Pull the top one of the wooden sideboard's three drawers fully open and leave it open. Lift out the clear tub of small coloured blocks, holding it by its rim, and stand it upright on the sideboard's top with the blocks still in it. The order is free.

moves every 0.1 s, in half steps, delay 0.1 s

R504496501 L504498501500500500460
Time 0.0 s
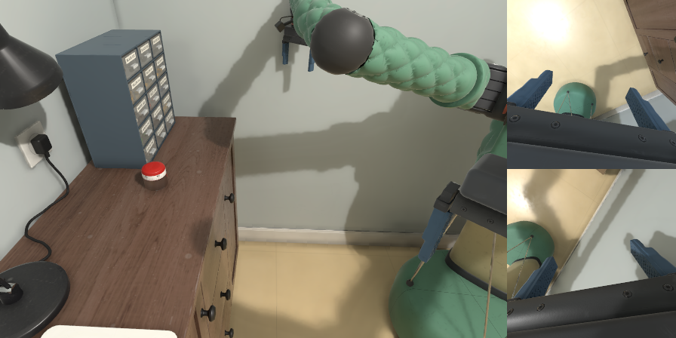C534 R541580531500600500433500574110e546530408 L560568297500600500433500574110e680530261

R502496500 L493510515499504504460
L478530539496508509460
L462550562495512515460
L455558573495516517477
R504496501 L452562578494518519500
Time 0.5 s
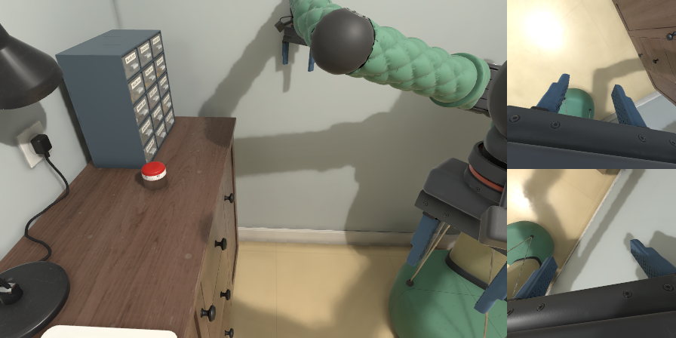C534 R541580531500600500433500574110e546530408 L554576306493600497438498579059e677532262

L452562580494518521500e449532523
L452564580494516521500
L452562580494516521500
L449566582494518521500
L450562580494518521500
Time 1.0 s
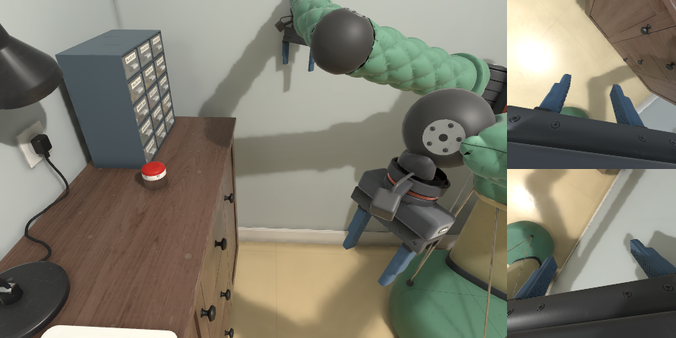C534 R541579531500600500433500574110e546530408 L540593327475597494452493587059e666539266

L452562580494518519500
R502496498 L452562580492516521500
L451564582492516521500
L449562582494518521500
L449562582494518521500
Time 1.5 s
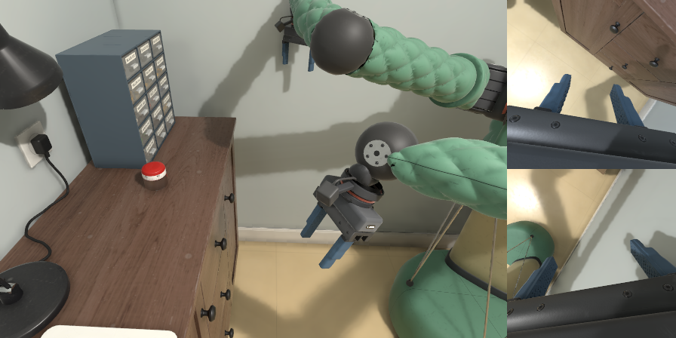C534 R541580531500600500433500574110e546530408 L527610347458590493467492594059e653548275

L452562580494518521500
L451560582494518521500e445544551
L451562582494518519500
L451560584494516521500
L451564582494516521500
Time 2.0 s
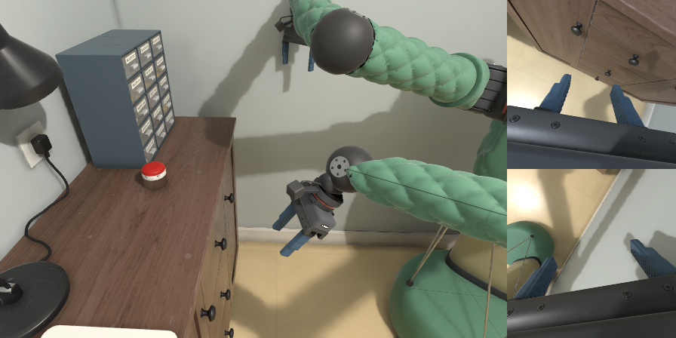C534 R541579531500600500433500574110e546530407 L514626368442582496484493598059e640557286

L450560580494518521500
L450562580491520523500
L449558574491520523500
L449558563494518521500
L443558552495512515500
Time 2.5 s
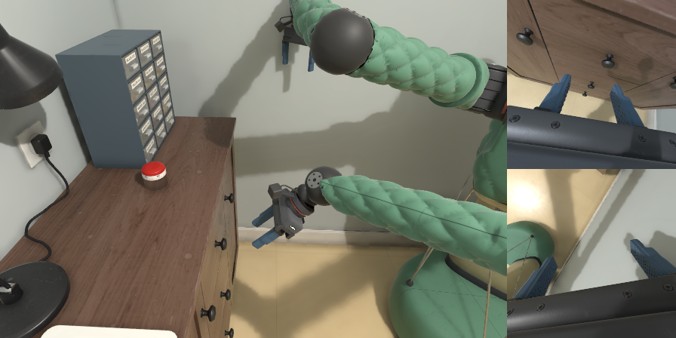C534 R541580531500600500433500574110e546530407 L500643388428570502501498600059e628571300

L435568542
L428570533499502504500
L427566518
L438554506
L455538501
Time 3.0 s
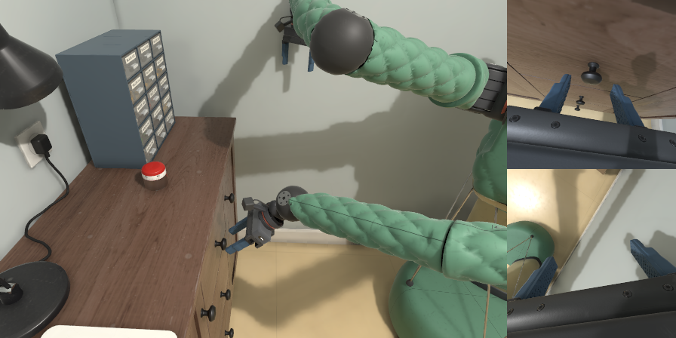C534 R541580531500600500433500574110e546530407 L482661397425566504506500600059e619585318

L474520497
hold
hold
hold
hold
hold
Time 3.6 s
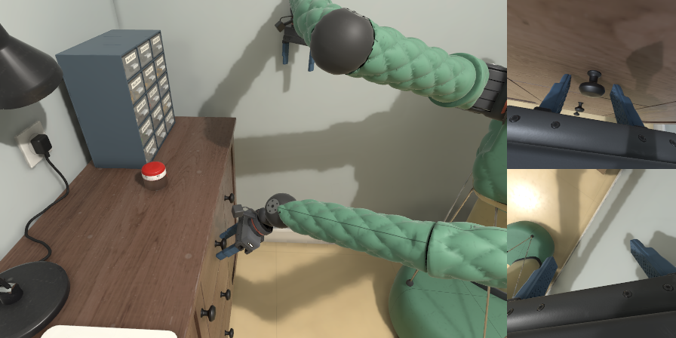C534 R541579531500600500433500574110e546530407 L477665397425565504506500600059e617590324

hold
L504494499
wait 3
L502496500500500500460
L502496500500500500460
L502496500500500500460
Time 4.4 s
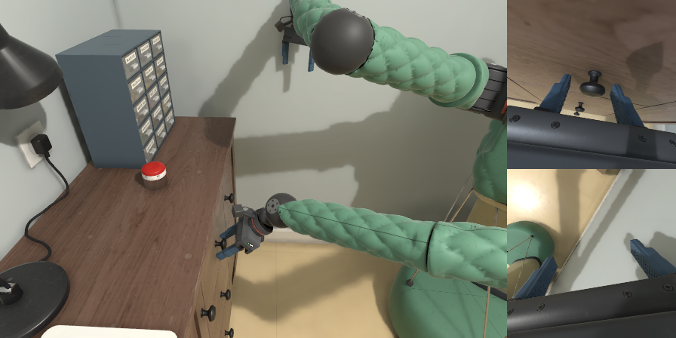C534 R541579531500600500433500574110e546530407 L477665397425566504505500600059e617590324

L504496499500500500460
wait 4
L504496499
hold
hold
L521496498
L537496497
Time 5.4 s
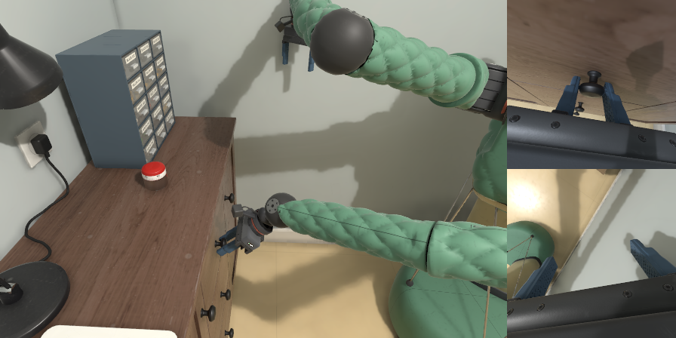C534 R541580531500600500433500574110e546530407 L477665397425566504506500600034e617589324

L562496496
L578496495
L591496493
L599496495
L601496493
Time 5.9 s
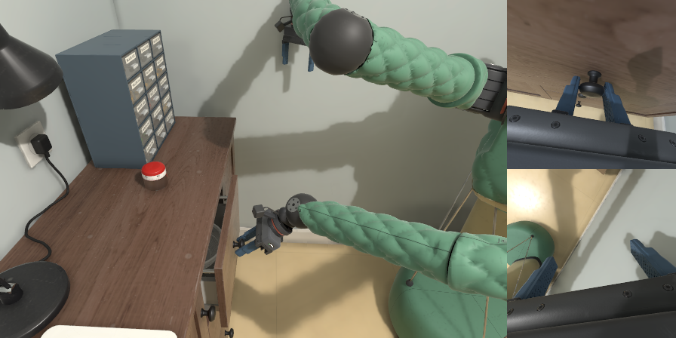C534 R541579531500600500433500574110e546530407 L492664397424565504505500600034e621588314

L605496494
L607496494
L605496494
L605496494
L605496494e533514454
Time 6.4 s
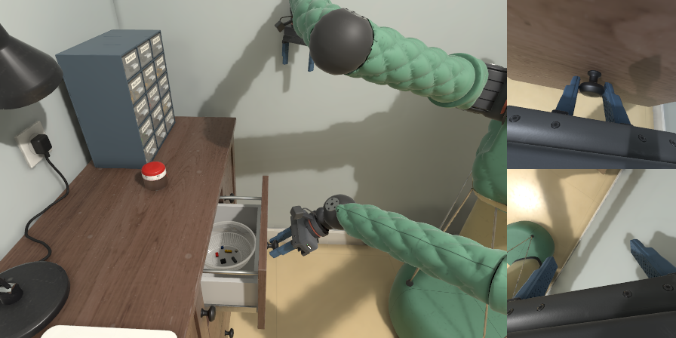C534 R541579531500600500433500574110e546530407 L516664395424565504505500600034e630588299

L605496494
L605498494
L605498494
L601498495
L593498496
